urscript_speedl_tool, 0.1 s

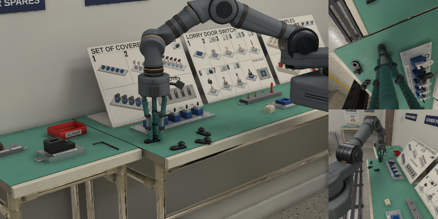R -41 579 1678, 0 100 0, -88 0 47, 21. Base. Camera 601, -1 28 96, 100 2 0

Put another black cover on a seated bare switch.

speedl(in_tool([-0.006, 0.006, -0.042, 0.01, -0.01, 0.04]), a=5)
rq_move(255)
set_base([0.000, 0.000, 0.00])
